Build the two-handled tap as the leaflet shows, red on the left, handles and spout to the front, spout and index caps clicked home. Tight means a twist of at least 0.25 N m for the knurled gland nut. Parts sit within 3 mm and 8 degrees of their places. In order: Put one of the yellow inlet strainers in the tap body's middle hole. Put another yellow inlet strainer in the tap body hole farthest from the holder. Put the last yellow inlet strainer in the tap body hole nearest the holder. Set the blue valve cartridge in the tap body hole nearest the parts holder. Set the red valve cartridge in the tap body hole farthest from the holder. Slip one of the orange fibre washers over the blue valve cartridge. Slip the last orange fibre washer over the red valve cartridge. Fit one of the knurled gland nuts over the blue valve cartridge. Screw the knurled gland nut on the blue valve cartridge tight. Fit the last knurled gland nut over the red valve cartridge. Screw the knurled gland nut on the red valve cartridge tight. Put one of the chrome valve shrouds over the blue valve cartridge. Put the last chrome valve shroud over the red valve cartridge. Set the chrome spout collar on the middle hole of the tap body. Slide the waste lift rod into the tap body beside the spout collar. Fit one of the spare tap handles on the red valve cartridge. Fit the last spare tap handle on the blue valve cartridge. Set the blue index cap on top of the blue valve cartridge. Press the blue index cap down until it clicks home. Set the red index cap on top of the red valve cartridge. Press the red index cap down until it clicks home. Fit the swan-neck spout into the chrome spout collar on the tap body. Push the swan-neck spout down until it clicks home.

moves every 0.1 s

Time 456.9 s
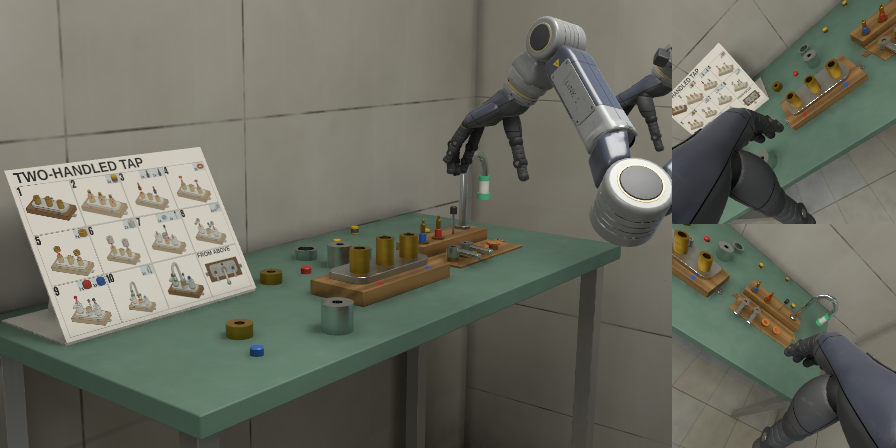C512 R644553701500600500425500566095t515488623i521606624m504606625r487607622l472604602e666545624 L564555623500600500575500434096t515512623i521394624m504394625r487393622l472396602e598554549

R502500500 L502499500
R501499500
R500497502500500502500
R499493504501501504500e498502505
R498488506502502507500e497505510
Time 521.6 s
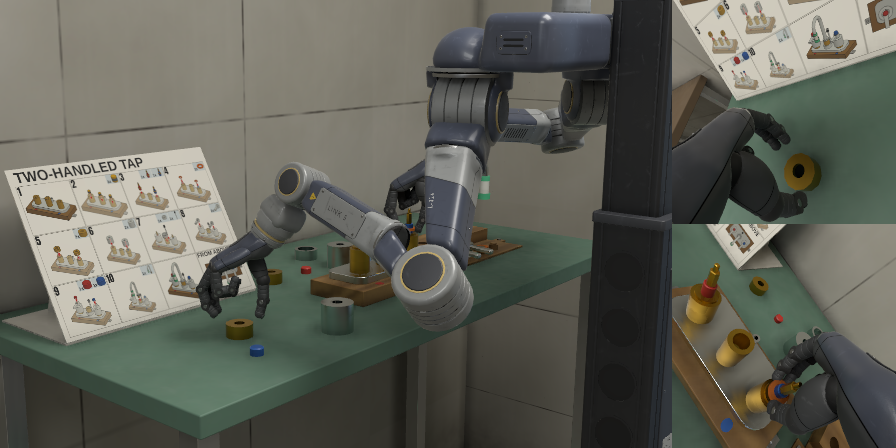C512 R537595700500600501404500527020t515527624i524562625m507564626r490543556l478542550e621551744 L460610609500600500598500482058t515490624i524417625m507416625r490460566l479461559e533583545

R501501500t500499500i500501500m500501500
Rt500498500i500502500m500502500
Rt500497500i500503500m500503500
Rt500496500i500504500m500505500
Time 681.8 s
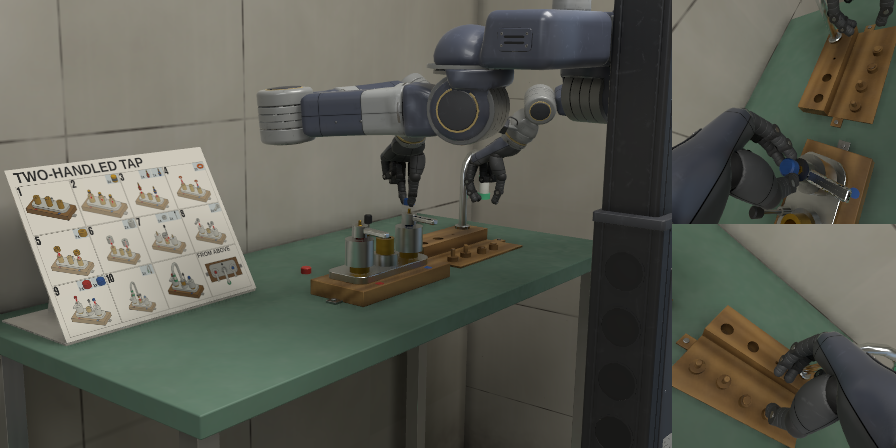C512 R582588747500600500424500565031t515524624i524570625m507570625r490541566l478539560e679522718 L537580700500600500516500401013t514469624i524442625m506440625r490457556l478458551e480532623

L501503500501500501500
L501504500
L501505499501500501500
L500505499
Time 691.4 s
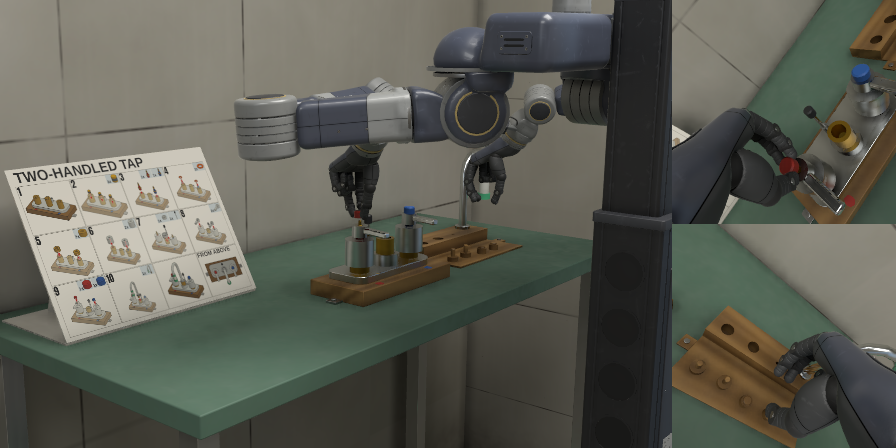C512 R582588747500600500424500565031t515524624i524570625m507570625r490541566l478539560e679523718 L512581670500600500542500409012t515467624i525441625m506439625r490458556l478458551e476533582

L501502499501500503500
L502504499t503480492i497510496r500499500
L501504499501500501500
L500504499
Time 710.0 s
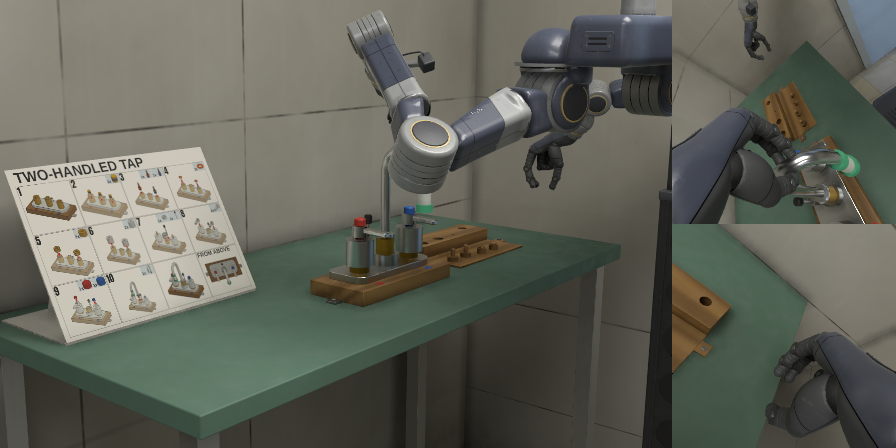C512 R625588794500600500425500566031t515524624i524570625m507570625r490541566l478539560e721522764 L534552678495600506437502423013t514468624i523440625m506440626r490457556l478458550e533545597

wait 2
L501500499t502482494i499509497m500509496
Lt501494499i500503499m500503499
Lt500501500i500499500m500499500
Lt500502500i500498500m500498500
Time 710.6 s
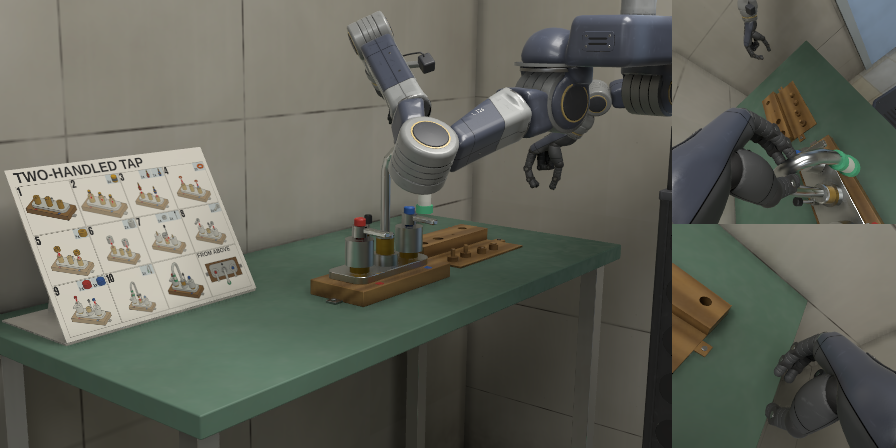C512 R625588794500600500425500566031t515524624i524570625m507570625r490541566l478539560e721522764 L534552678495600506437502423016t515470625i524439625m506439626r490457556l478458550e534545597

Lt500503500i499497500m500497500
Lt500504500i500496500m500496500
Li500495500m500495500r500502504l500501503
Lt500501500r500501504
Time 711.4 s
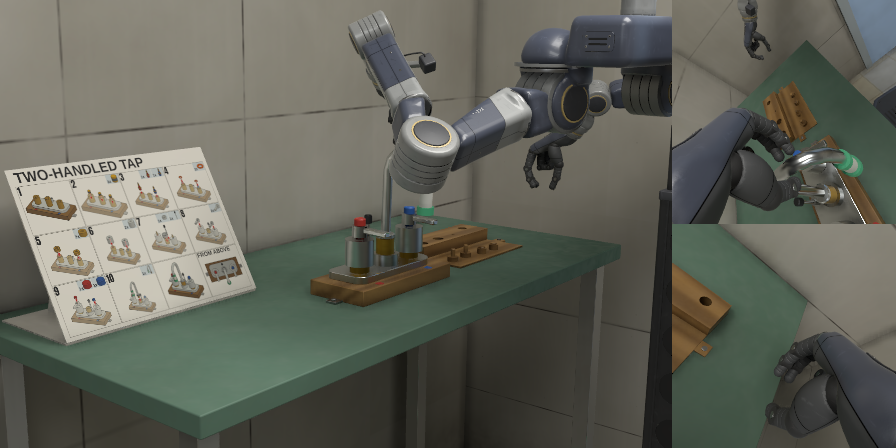C512 R625588794500600500425500566031t515524624i524570625m507570625r490541566l478539560e721522764 L534552678494600507436502423025t515473625i523433625m506433625r490459564l478460556e534545596

L508490492506501508500r500500502e509501489
L509489490507501510500
L508490491506501509500r500500502l500500502
L505494495504501505500
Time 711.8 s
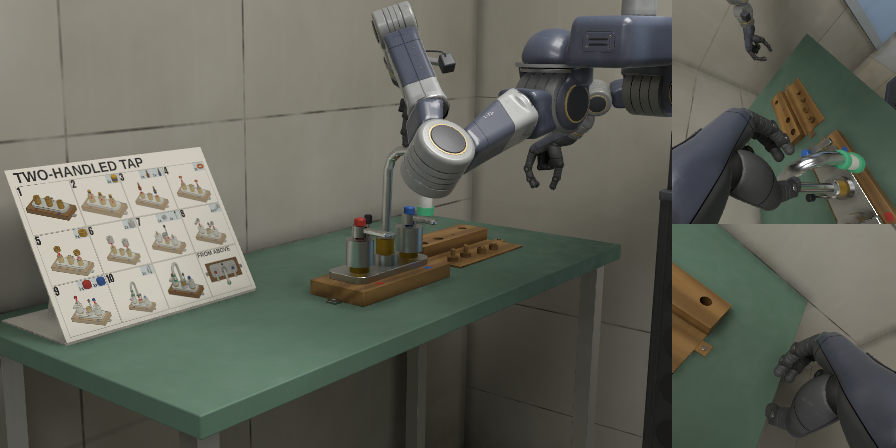C512 R625588794500600500425500566031t515524624i524570625m507570625r490541566l478539560e721522764 L537547674481597517435500424025t515473625i523433625m506433625r490459566l478460558e538546591

L502498499501501502500
Ll501501501
Lt500495500i500504500m500503500
Lt500494500i500505500m500504500
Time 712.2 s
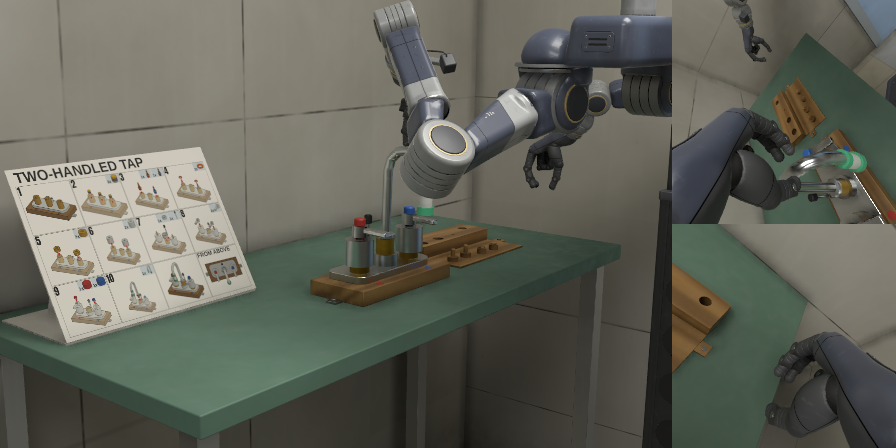C512 R625588794500600500425500566031t515524624i524570625m507570625r490541566l478539560e721522764 L537547675480597517435500424022t515471625i523435626m506434625r490459566l479461560e538546591

Li500505500m500504500
Lt500495500i500505500m500504500
Lt500495500i500505500m500504500
Lt500495500i500505500m500504500
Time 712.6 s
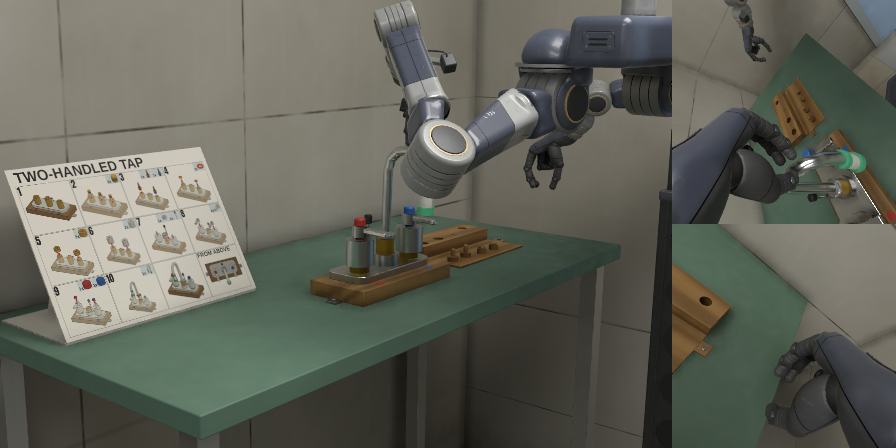C512 R625588794500600500425500566031t515524624i524570625m507570625r490541566l478539560e721522764 L537547675480597517435500424009t515465625i524441626m506440625r490459566l479461560e538546591

Lm500504500
Lt501496498i500502499m500501499r500500499
L501500499t501489496i499506498m500505498r500500497l500499498
L500503499t500501500i501500500m500502500r500501500l500499500
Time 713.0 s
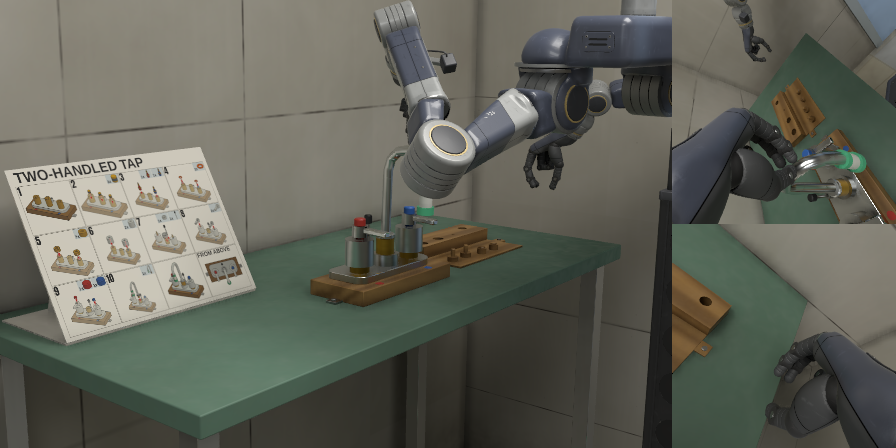C512 R625588794500600500425500566031t515524624i524570625m507570625r490541566l478539560e721522764 L537547675480597517435500424000t516457622i523446624m506444624r490459565l479461559e538546591

L499506501500500499500m500501501r500500501
L497505503499500498500i500498501l500500501
L495504503498500498500t500502501
L496505503
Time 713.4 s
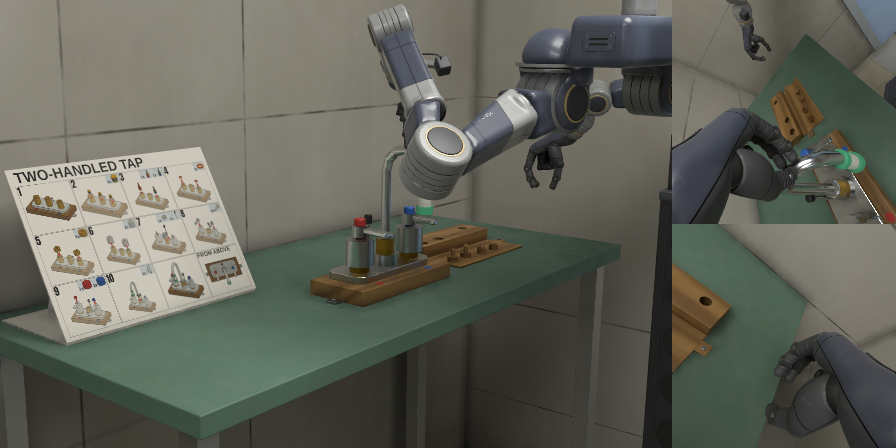C512 R625588794500600500425500566031t515524624i524570625m507570625r490541566l478539560e721522764 L536549676483597515435500424003t515461624i523444626m506443625r490460566l479460560e537547593

L497508502t500502501
L497511501
L496513501
L495513501t500503501m500502500
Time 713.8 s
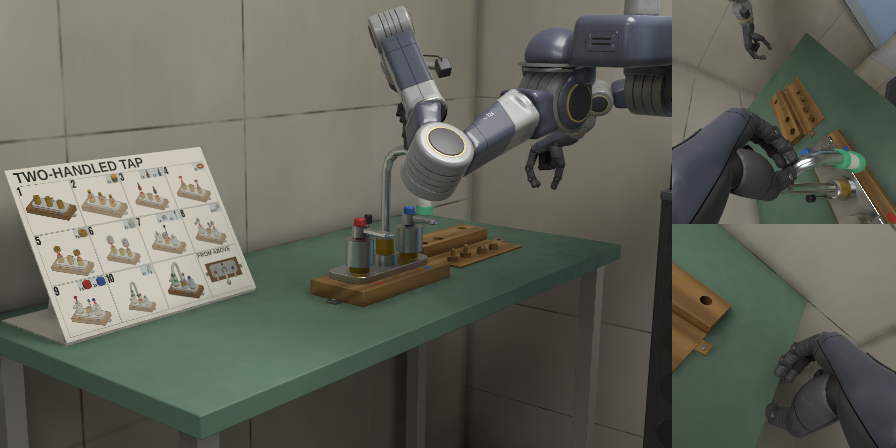C512 R625588794500600500425500566031t515524624i524570625m507570625r490541566l478539560e721522764 L536550676482597516435501424004t514461624i523443626m506442625r490460566l478460560e537547593

L496512501499500499500t501503501i501501499
Lm500503500
Lt501504502
L496511500t501498500i499503500m500504499r500500499
L497504499t501495499i499504499m500504498r500500497l500500498e501498499
L499495498e499491498
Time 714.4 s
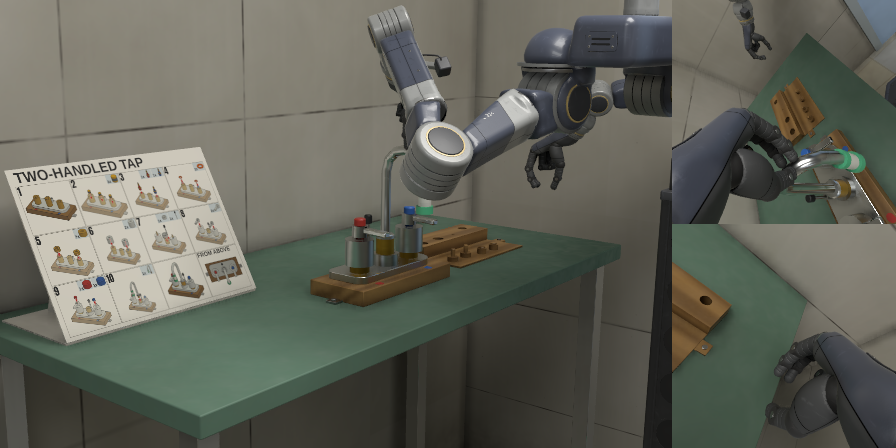C512 R625588794500600500425500566031t515524624i524570625m507570625r490541566l478539560e721523764 L535549676483597515435500424003t514461624i524444626m506442626r490460565l478460559e537546593

L499486496r500500497l500500497
L500479491r500500498
L500481477t500504500i500496501m500496500r500500499l501500499e508490489
L499487463t500515501i501486501m500487501r500500502l501500502e522489476
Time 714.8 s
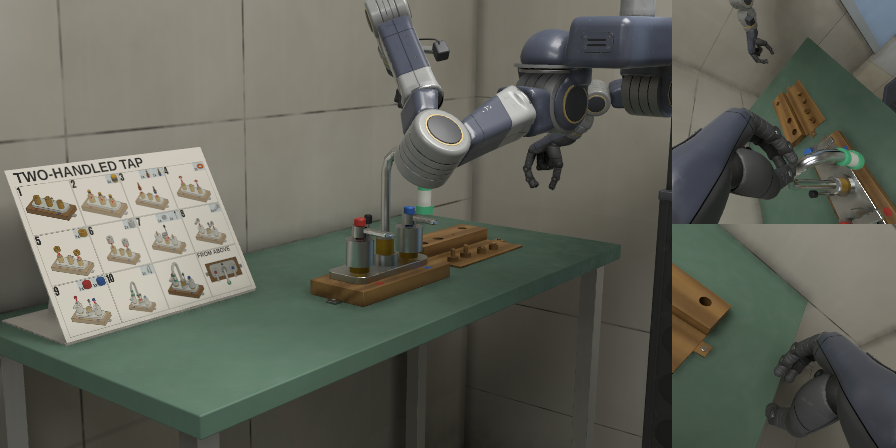C512 R624588794500600500425500566031t515524624i524570625m507570625r490541566l478539560e721522764 L534542671483597515435500424000t515458623i523446624m506445624r490460563l478460556e538542590

L498492457t500522501i500480501m500481501l500500502e528494473
L498495457t500519501m500484501e525502480
L498497466r500500502l500500502e517504489
L498498477i500497500
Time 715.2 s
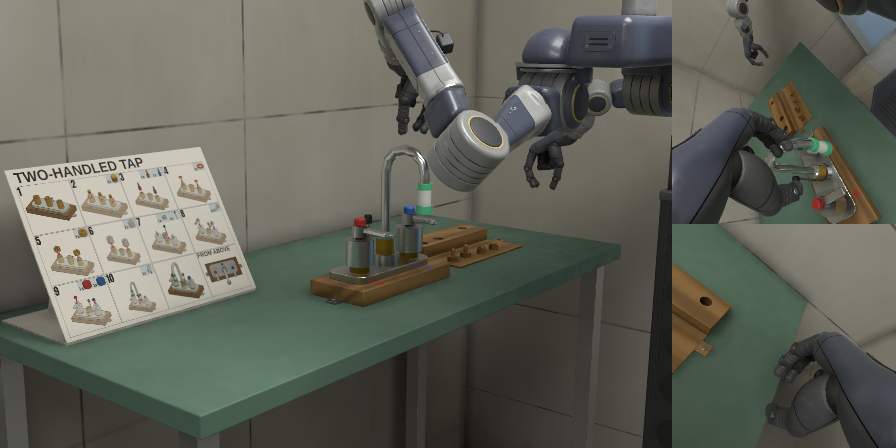C512 R625588794500600500425500566031t515524624i524570625m507570625r490541566l478539560e721522764 L534540654483597516435501424038t515479624i524427625m506426625r490460565l478461559e549542581

L499499488
L501500496
hold
hold
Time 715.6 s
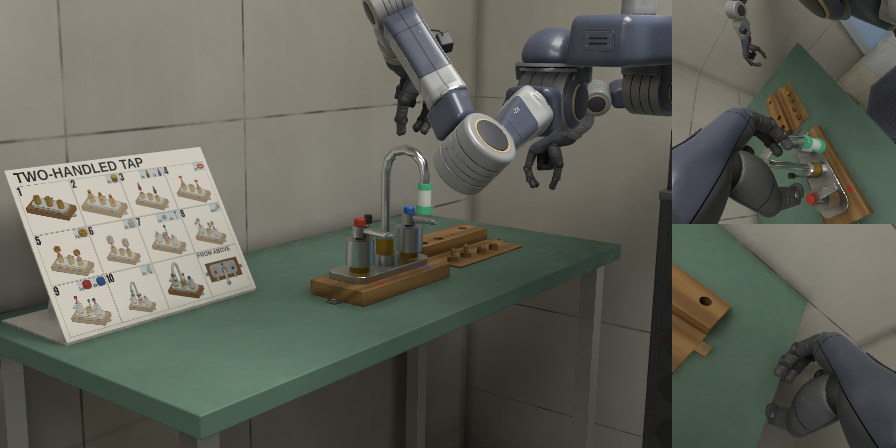C512 R625588794500600500425500566031t515524624i524570625m507570625r490541566l478539560e721522764 L533540651483597515435500424040t515481624i524426625m506426625r490460566l479461560e550542580

hold
hold
hold
hold
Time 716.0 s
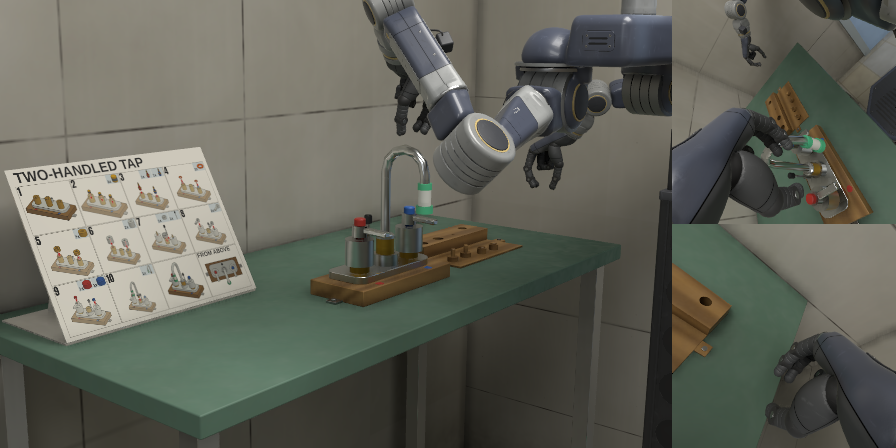C512 R625588794500600500425500566031t515524624i524570625m507570625r490541566l478539560e721522764 L533540651483597515435500424040t515481624i524426625m506426625r490460566l479461560e550542580

hold
hold
hold
hold
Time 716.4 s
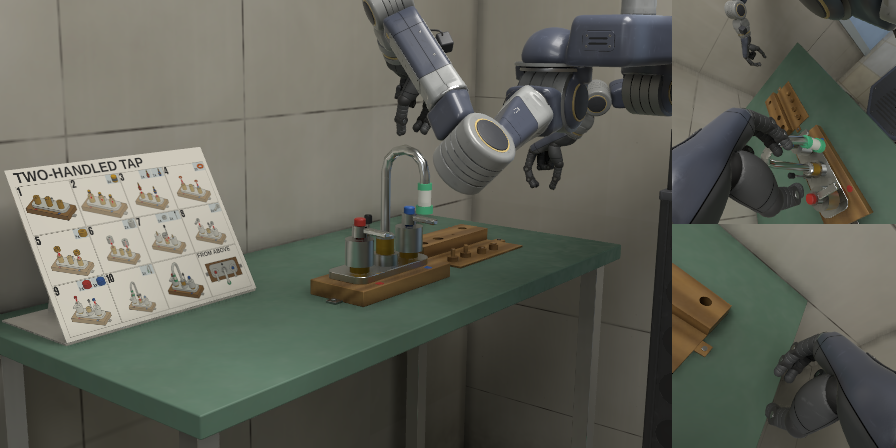C512 R625588794500600500425500566031t515524624i524570625m507570625r490541566l478539560e721522764 L533540651483597515435500424040t515481624i524426625m506426625r490460566l479461560e550542580

done
